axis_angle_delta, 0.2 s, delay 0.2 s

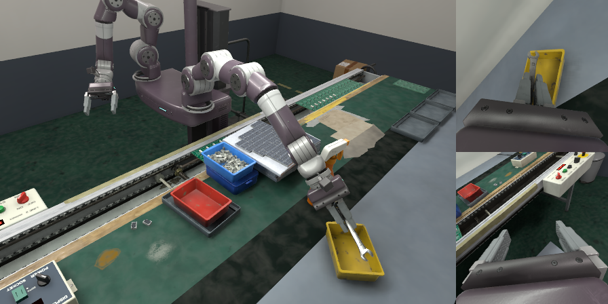R 350 -70 883, 52 69 -50, 77 -63 -7, 94. L 142 898 877, 0 78 -63, 59 -51 -63, 12. Camera 759 1053 1474, -58 -57 -58, -72 69 4

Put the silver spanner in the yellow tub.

right position: 0.0 0.0 0.0; rotation: 0.82 -0.48 -0.30 0.1
left position: -1.0 0.7 0.0; rotation: 0.38 0.50 0.77 1.8; gripper: 0.0
